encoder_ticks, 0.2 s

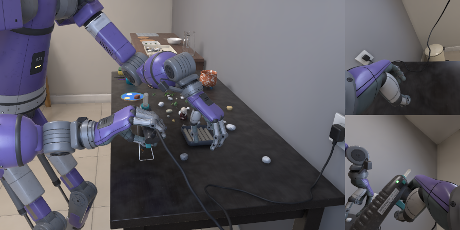R joints 21 46 -29 116 -91 -23 141, 506 -152 187, 79 43 -44, 50 -2 87, 28, tips 15 17 124, 21 62 125, 5 57 124, -13 67 121. L joints 63 12 -42 89 17 -76 27, 583 15 99, 0 0 -100, -97 26 0, 42, tips 15 -18 125, 24 -75 126, 6 -76 126, -10 -40 66. Torso joints 437. Base. Camera 742 -743 506, -30 87 -39, 94 34 3
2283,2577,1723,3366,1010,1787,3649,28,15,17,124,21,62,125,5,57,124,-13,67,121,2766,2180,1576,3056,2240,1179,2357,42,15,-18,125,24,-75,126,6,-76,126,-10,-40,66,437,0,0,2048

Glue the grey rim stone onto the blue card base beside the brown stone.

2282,2577,1724,3368,1015,1788,3645,13,15,27,123,21,58,124,5,57,124,-13,65,121,2708,2245,1593,3171,2255,1150,2359,43,15,-17,125,24,-75,126,6,-76,126,-10,-40,66,437,0,0,2048
